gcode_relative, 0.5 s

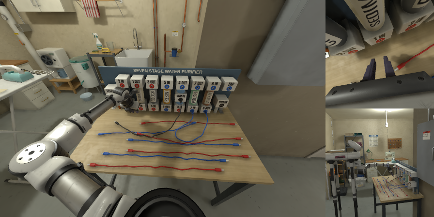R 814 225 78, 42 -8 -91, -18 -98 0, 23. Base. Camera 254 4 589, 76 3 -65, 5 -100 0

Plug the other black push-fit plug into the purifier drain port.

G91 G1 X-25.5 Y36.8 Z21.1 A-0.1 B-0.1 C19.8 S22.6
